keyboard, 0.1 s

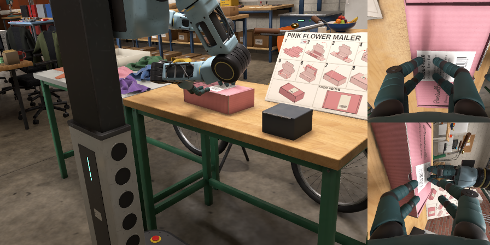R 58 341 1360, 73 34 59, 26 -94 21, 38, tips 18 -27 131, 19 27 131, -19 27 131, -19 -27 131. L 150 370 1439, 1 100 0, -78 1 -63, 17, tips 18 15 131, 19 -18 132, -19 -18 132, -19 15 131. Base. Camera 1282, -3 35 94, 100 7 0

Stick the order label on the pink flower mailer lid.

R> a1 r1 s12 z2 L> a8 r3 s6 z14 thumb 0 2 -1 index 0 -3 -1 middle 0 -2 -1 ring 0 2 -1
